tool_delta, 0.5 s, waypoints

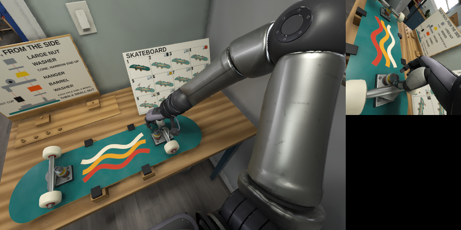R -67 504 329, 0 100 0, -96 0 27, 15, tips 13 20 105, 13 59 106, 5 37 63, -8 34 55. Base. Head -25 52. Camera 636, 0 79 62, 100 0 0

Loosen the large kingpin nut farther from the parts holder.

R501497501500500633500t500500500i500500500m500500501r500500500 B500500500
